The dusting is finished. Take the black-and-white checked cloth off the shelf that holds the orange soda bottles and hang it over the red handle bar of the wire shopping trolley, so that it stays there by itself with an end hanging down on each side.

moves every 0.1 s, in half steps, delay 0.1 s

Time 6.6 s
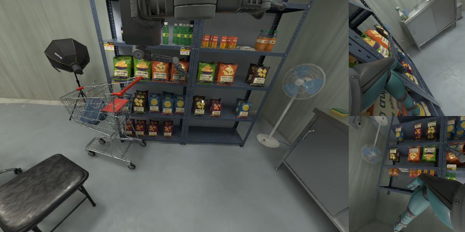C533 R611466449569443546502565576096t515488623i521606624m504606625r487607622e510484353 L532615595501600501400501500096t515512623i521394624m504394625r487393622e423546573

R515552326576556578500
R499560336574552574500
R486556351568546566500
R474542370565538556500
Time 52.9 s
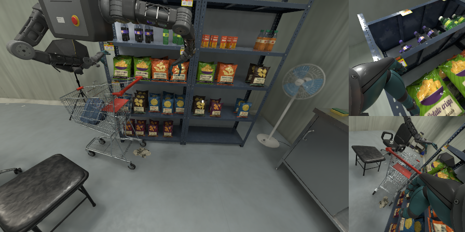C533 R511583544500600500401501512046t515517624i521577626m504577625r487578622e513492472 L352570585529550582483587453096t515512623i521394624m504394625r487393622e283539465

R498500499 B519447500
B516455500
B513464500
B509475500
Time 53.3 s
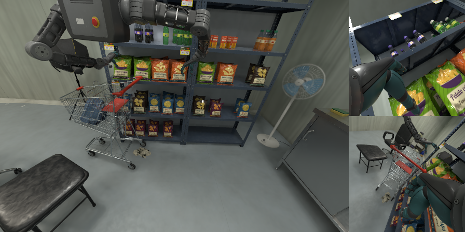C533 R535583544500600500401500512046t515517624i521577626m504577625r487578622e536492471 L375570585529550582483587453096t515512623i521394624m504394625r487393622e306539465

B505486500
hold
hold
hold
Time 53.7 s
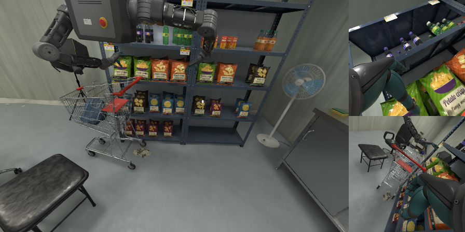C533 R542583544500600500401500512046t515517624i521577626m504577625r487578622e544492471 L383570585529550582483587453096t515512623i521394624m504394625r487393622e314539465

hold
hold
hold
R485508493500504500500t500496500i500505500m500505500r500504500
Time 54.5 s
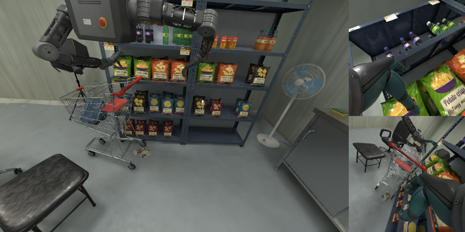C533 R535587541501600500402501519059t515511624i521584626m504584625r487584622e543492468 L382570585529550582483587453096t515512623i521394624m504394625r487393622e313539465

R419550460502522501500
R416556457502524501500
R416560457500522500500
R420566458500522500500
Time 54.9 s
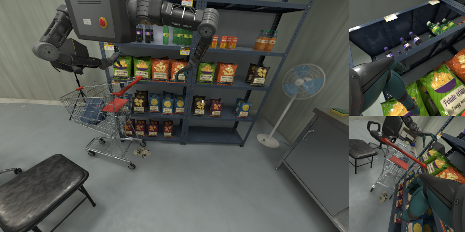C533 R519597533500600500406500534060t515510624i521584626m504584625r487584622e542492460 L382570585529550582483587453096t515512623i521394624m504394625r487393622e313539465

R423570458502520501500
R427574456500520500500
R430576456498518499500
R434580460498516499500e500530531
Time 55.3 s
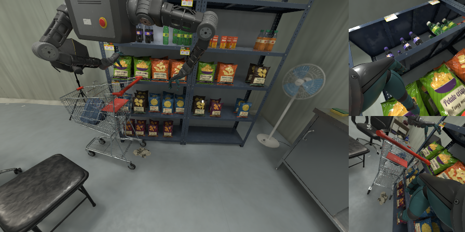C533 R503611525501600499412501547060t515510624i521584626m504584625r487584622e542495460 L383570585529550582483587453096t515512623i521394624m504394625r487393622e313539465

R439582458497514497500
R444586460498514496500
R446590459498512496500
R449592461498512496500
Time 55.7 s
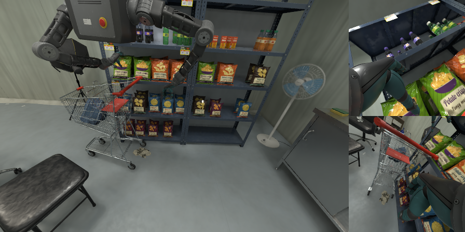C533 R491628516502600498417503556060t515510624i521584626m504584625r487584622e541503467 L383570585529550582483587453096t515512623i521394624m504394625r487393622e313539465

R450592463498510496500
R452592461497510497500
R453594460497510497500
R454594461498512496500
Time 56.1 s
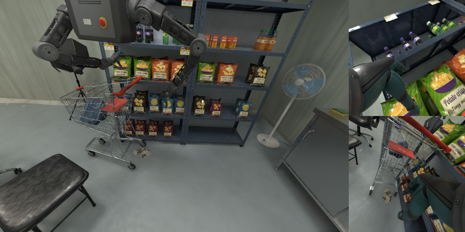C533 R481647509504600495422506562060t515510624i521584626m504584625r487584622e536518471 L382570585529550582483587453096t515512623i521394624m504394625r487393622e313539465

R453594463498512496500
R453592463498510496500e435582468
R455590464498510496500e427580456
R462576465497508497500e431566454
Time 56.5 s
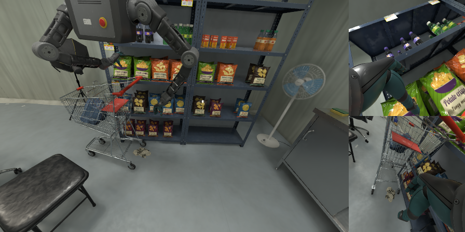C533 R472666501506600493427509567060t515510624i521584626m504584625r487584622e525535467 L383570585529550582483587453096t515512623i521394624m504394625r487393622e313539465

R470560474498508499500e437552460
R478550479500506497500e442540466
R475552476500506497500e449538496
R467564471497508497500e450542531
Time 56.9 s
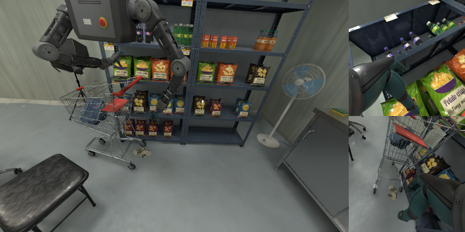C533 R466679496507599492431511571060t515510624i521584626m504584625r487584622e512547459 L383570585529550582483587453096t515512623i521394624m504394625r487393622e313539465

R464572474500508497500
R467570474500508497500
R472558474498506499500
R479546482497506497500
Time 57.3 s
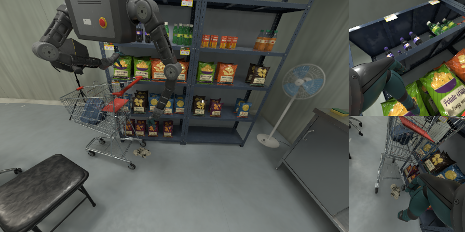C533 R459692490508599491435512575060t515510624i521584626m504584625r487584622e500555466 L382570585529550582483587453096t515512623i521394624m504394625r487393622e313539465

R485534487
R489518491
hold
hold
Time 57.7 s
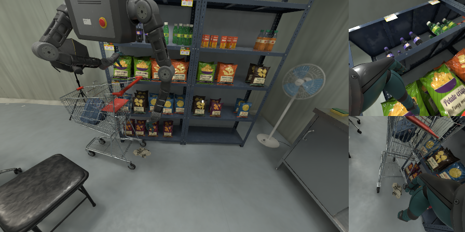C533 R456698488509599489436514576060t515510624i521584626m504584625r487584622e490560470 L382570585529550582483587453096t515512623i521394624m504394625r487393622e313539465

hold
B500500503
B501499509
B501498515
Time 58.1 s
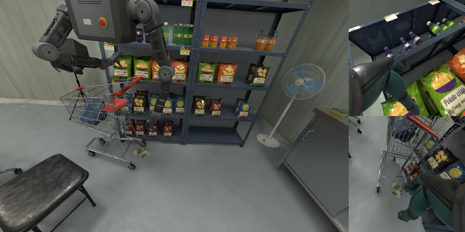C533 R456698488509599489436514575060t515510624i521584626m504584625r487584622e490560470 L382570585528550582483587453096t515512623i521394624m504394625r487393622e313539465

B501496521
B501495526
B502494532
B502493537
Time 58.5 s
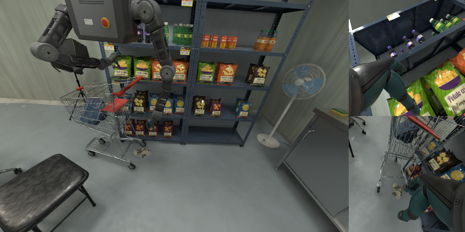C533 R458698491510599490431514571060t515510624i521584626m504584625r487584622e492560475 L378570583523550584486587452096t515512623i521394624m504394625r487393622e316539460

B502492543
B503490548
B503488553
B502487557
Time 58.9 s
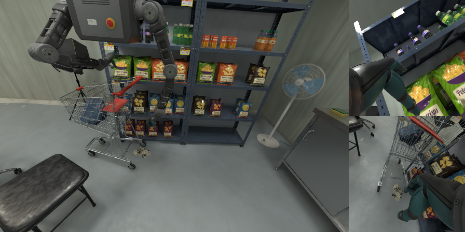C533 R460698498511599491423514562060t515510624i521584626m504584625r487584622e496560485 L369570580513550586492587451096t515512623i521394624m504394625r487393622e323539451

B502485562
B502483566
B501481570
B500480574
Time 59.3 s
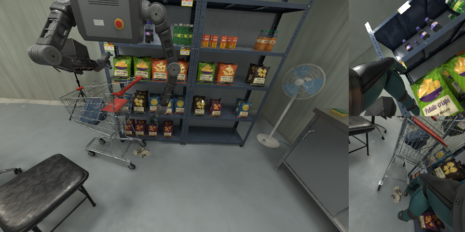C533 R463698508512599493413514548060t515510624i521584626m504584625r487584622e501560501 L359570572498550587501587450096t515512623i521394624m504394625r487393622e336539437

B499478578
B497476581
B496474583
B494473586
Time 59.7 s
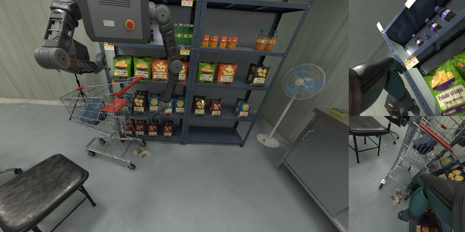C533 R466698518513599496405514528060t515510624i521584626m504584625r487584622e504560519 L351570558479550584512587452096t515512623i521394624m504394625r487393622e356539422

B492472588
B490472590
B489472591
B486472593
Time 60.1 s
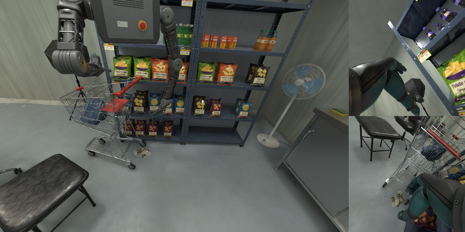C533 R468698528514599499401514503060t515510624i521584626m504584625r487584622e505560539 L347570538459550576523587456096t515512623i521394624m504394625r487393622e385539408

B484472593
B482473594
B480474593
B479476593
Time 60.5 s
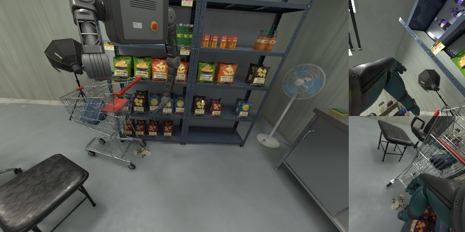C533 R469698536514599503404514478060t515510624i521584626m504584625r487584622e501560556 L349570514440550563534587464096t515512623i521394624m504394625r487393622e419539399

B478478592
B477480591
B476482590
B476484588
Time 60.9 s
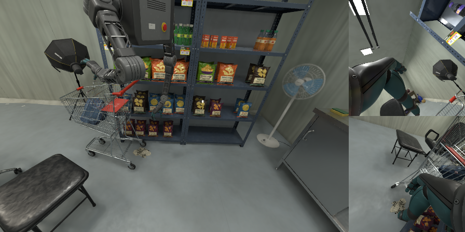C533 R467698540512599506412514454060t515510624i521584626m504584625r487584622e494560568 L357570488426550546542587473096t515512623i521394624m504394625r487393622e455539395

B477486586
B478489583
B478491580
B479493576
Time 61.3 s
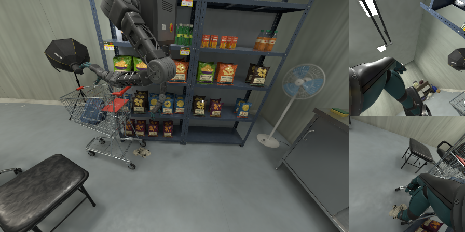C533 R465698541511599509426514434060t515510624i521584626m504584625r487584622e484560574 L370570464417550527547587484096t515512623i521394624m504394625r487393622e488539397

B480494573
B482495570
R497500500 B484497566
B485498561
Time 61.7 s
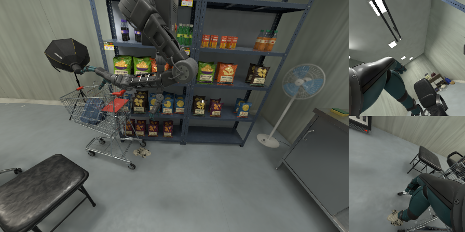C533 R462698539508599511441514421060t515510624i521584626m504584625r487584622e473560576 L384570444414550510549587494096t515512623i521394624m504394625r487393622e514539403

B487499556
B488499552
B490500547
B491500542
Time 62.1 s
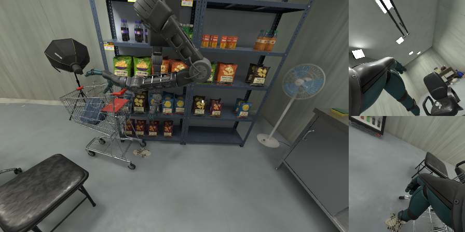C533 R459698535507599512454514412060t515510624i521584626m504584625r487584622e464560574 L397570430413550496550587502096t515512623i521394624m504394625r487393622e532539410

B493501536
B494501530
B496500525
B497500520
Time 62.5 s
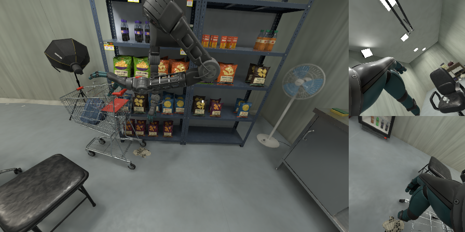C533 R457698532505599513463514408060t515510624i521584626m504584625r487584622e458560571 L405570422414550488549587506096t515512623i521394624m504394625r487393622e543539416

B498500514
B498500507
hold
hold
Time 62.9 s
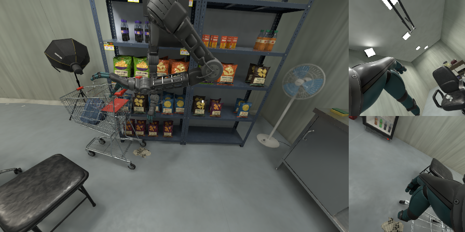C533 R456698532505599513466514407060t515510624i521584626m504584625r487584622e455560570 L408570420415550485549587508096t515512623i521394624m504394625r487393622e546539419

hold
hold
hold
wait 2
R500502500 L500502500
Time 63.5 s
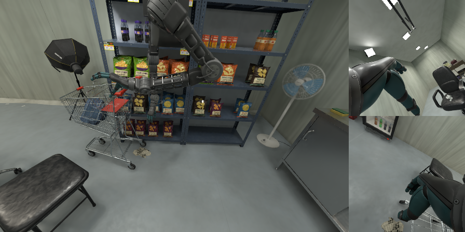C533 R456698532505599513466514407060t515510624i521584626m504584625r487584622e455560570 L408570420415550485549587508096t515512623i521394624m504394625r487393622e547539419

R500508500e500508500 L500508500e500508500
R500516500e500516503 L500516500e500518500
R500524500e500524503 L500524500e500526500
R500530500e500530503 L500530500e500530500
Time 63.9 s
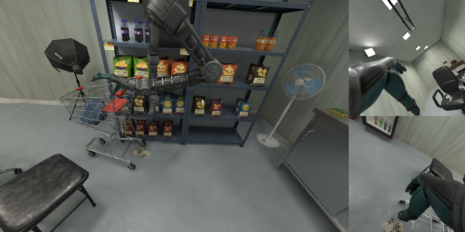C533 R456699532505599513466514407060t515510624i521584626m504584625r487584622e455562570 L408572420415550485549587508096t515512623i521394624m504394625r487393622e547541419

R500536500e500536500 L500536500e500536500
R500544500e500542497 L500542500e500542500
R500550500e499548492 L500548500e498546499
R498556499e499552483 L500554500e497548497
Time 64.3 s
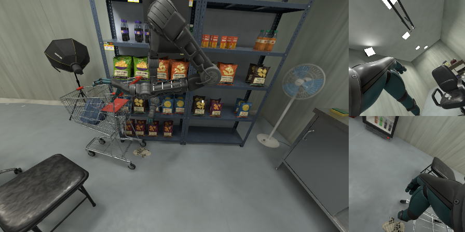C533 R456706532505599513466514407060t515510624i521584626m504584625r487584622e455569570 L408579420415550485549587508096t515512623i521394624m504394625r487393622e546548419

R499554502e500550484 L500554500e497548497
R499550502e500548487 L500552500e498546499
R500546500e500544497 L500546500e500544500
R500544500e500544503 L500542500e500544500
